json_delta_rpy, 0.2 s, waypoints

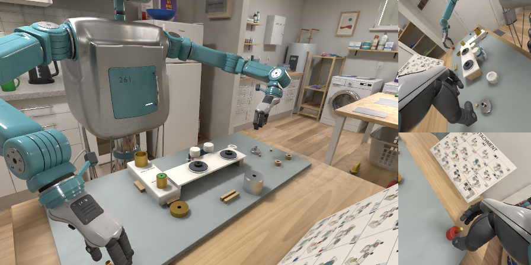R 609 -351 67, 3 1 -100, 97 26 3, 43, tips 15 18 124, 24 76 126, 7 76 125. L 512 317 122, 0 -2 -100, -18 98 -2, 23, tips 16 -20 107, 17 -73 107, 6 -44 74. Base. Camera 898 -439 436, -63 67 -39, 71 70 5

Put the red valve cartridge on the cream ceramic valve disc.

{"right": {"position": {"x": 0.0, "y": -0.1, "z": -19.0}, "rotation": {"roll": -0.2, "pitch": 0.0, "yaw": -0.1}, "thumb": {"thumb_x": 0.1, "thumb_y": -0.2, "thumb_z": 0.0}, "index": {"index_x": 0.0, "index_y": -0.1, "index_z": 0.0}, "middle": {"middle_x": 0.0, "middle_y": 0.1, "middle_z": 0.0}}, "left": {"position": {"x": 0.0, "y": 0.1, "z": 0.0}, "grip": 0.25, "thumb": {"thumb_x": 0.0, "thumb_y": 0.1, "thumb_z": 0.0}, "index": {"index_x": 0.0, "index_y": -0.7, "index_z": 0.0}, "middle": {"middle_x": 0.0, "middle_y": 0.0, "middle_z": -0.8}}, "base": {"forward": 0.0, "left": 0.1, "turn_left": 0.0}}
